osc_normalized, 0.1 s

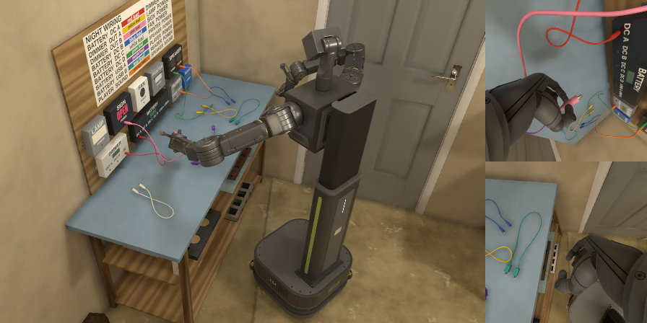R 463 -186 944, 33 62 -71, 22 -78 -58, 12, tips 14 22 91, 14 57 92, 5 36 62, -8 34 55, -18 33 50. L 546 371 913, 70 -71 3, -15 -10 98, 1, tips 16 -29 90, 16 -47 92, 6 -39 52, -8 -37 46, -19 -36 42. Base. Camera -867 1266 2120, 57 -52 -64, -66 -75 3

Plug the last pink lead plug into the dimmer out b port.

[0.000, 0.000, 0.000, 0.000, 0.000, 0.000, 0.70, 0.000, 0.000, 0.000, 0.000, 0.000, 0.000, 0.000, 0.000, 0.000, 0.000, 0.000, 0.000, 0.000, 0.000, 0.000, 0.000, 0.000, 0.000, 0.000, 0.000, 0.000, 1.00, 0.003, 0.002, -0.006, 0.000, 0.000, 0.000, 0.000, 0.008, 0.008, 0.000, 0.000, 0.000, -0.002, 0.000, 0.008, 0.000, 0.000, 0.000]
